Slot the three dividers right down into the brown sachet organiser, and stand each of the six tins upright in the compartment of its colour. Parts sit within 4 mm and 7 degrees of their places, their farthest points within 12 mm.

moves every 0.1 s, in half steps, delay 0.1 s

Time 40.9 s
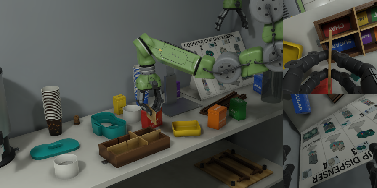C521 R609600751500600500401500486126t518426647i518574647m482574647r482426647e645559686 L497648593505600495406503466000t519506646i518493646m482493646r482507646e565600575

L420510411495468504500
L428514421496472502500
L445512440496478502500
L463510460496484502500
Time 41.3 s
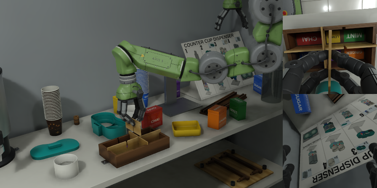C521 R609600751500600500401500486126t518426647i518574647m482574647r482426647e645559686 L481650576506600494416502446000t519506646i518493646m482493646r482507646e553598571

L482510480498492503500
L497510494
hold
L504500500499500502500
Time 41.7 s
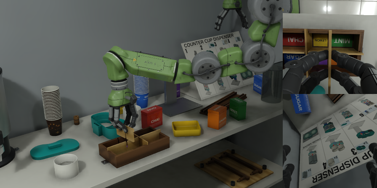C521 R609600751500600500401500486126t518426647i518574647m482574647r482426647e645559686 L477653572506600493419500442000t519506646i518493646m482493646r482507646e551598571

hold
hold
L500498500
Lt500477487m500534478r500467478
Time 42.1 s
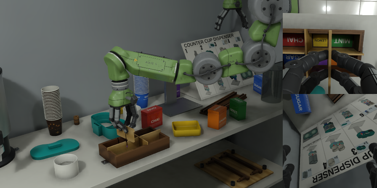C521 R609600751500600500401500486126t518426647i518574647m482574647r482426647e645559686 L477653572505600492419500442000t519506646i518493646m482493646r482507646e551599571

L503500499
L504506500
L506512501500502500500
L504516500
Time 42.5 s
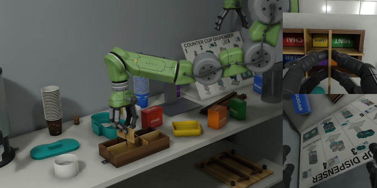C521 R609600751500600500401500486126t518426647i518574647m482574647r482426647e645559686 L478654572505600492418500442000t519506646i518493646m482493647r482507646e551599571

L503518499
L502516501
L502512501
L501510503
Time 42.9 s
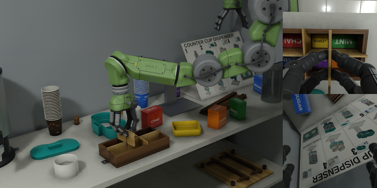C521 R609600751500600500401500486126t518426647i518574647m482574647r482426647e645559686 L478657572505600492418500443000t519506646i518493646m482493646r482507646e551601571

L499512502
L500518500502500501500
L503518499
L503514499
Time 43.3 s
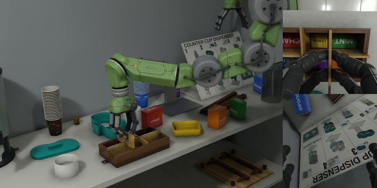C521 R609600751500600500401500486126t518426647i518574647m482574647r482426647e645559686 L477660572505600493418500443000t519506646i518493646m482493646r482507646e551602571

hold
hold
hold
L505522496508500502500
L506540494515498506500
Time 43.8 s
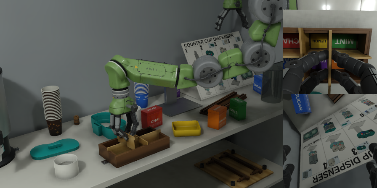C521 R609600751500600500401500486126t518426647i518574647m482574647r482426647e645559686 L477661572504600493418500443000t519506646i518493646m482493646r482507646e552602570

L506548494
L504542498
L503528499
hold
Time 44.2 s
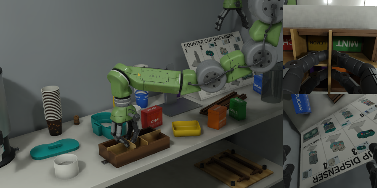C521 R609600751500600500401500486126t518426647i518574647m482574647r482426647e645559686 L478668572502600500418501442000t519506646i518493646m482493646r482507646e554606569

hold
hold
L503508499501500498500t500483491i500525485m500526485r500474485
L503506499t500494497i500509496m500510496r500490496
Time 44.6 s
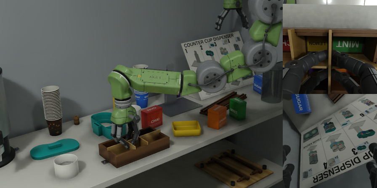C521 R609600751500600500401500486126t518426647i518574647m482574647r482426647e645559686 L478668572502600500418501442000t519506646i518493646m482493646r482507646e554606569

Lt500501500i500499500m500499500r500501500
L503504499t500501500r500501500
L503492499t500502500i500499500m500499500r500502500
L502470501t500502500i500499500m500499500r500502500
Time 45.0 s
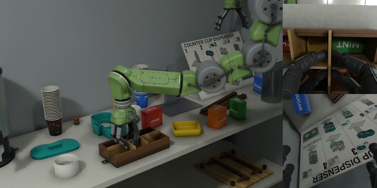C521 R609600751500600500401500486126t518426647i518574647m482574647r482426647e645559686 L478668572502600500418502442002t519509646i518490646m482491647r482509646e554606569

L500440512t500506500i500495500m500494500r500505500e497488505
L500420528502500504500t500511500i500488500m500487499r500511500
L494424557504500505500t500516500i500484500m500484499r500516500
L491442585507500504500t500518500i500482500m500482499r500519500
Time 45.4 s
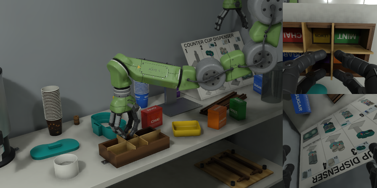C521 R609600751500600500401500486126t518426647i518574647m482574647r482426647e645559686 L477655578500600501419501442022t519519646i518481647m482481646r482518646e554602571

L488468611510500506500t500518500i500481500m500482500r500520500
L486486626511500509500t500518500i500481500m500481500r500520500
L486496631511500509500t500515500i500484500m500484500r500516500
L485498633513498510500t500509500i500490500
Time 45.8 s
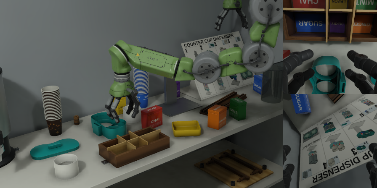C521 R609600751500600500401500486126t518426647i518574647m482574647r482426647e645559686 L474651603495600508418500442066t519541647i518459647m482460646r482541646e551599579

L485500633514498508500m500495500
L485498633513500510500
L485498633513500510500
L485500635514498511500
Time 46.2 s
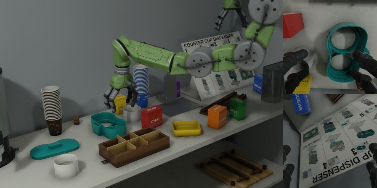C521 R609600751500600500401500486126t518426647i518574647m482574647r482426647e645559686 L470651631489598516419501442074t519545646i518455647m482455646r482545646e548597589

L484500634514498511500
L485502633513500510500
L485502624512500512500
L488502607510498511500
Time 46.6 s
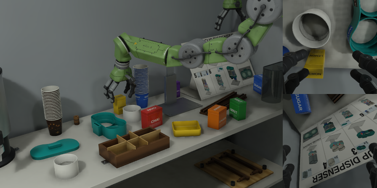C521 R609600751500600500401500486126t518426647i518574647m482574647r482426647e645559686 L467652659483596524419501441074t519545646i518455647m482455646r482545646e543591602

L491500578509498508500
L494498550
L497500521505500503500
R502498497 L500498504
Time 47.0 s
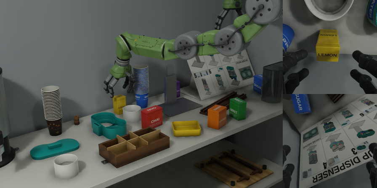C521 R609600751500600500401500486126t518426647i518574647m482574647r482426647e645559686 L465652671480594528420501440074t519545646i518455647m482455646r482545646e541587608

hold
hold
hold
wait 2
L504498498
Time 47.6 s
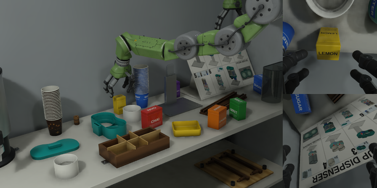C521 R609600751500600500401500486126t518426647i518574647m482574647r482426647e645559686 L465652671480594529420501440074t519545646i518455647m482455646r482545646e541587608

hold
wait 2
L507514500499502502500t500495500i500505500m500505500r500495500
L510530503
L508542502499502502500t500495500i500505500m500505500r500495500
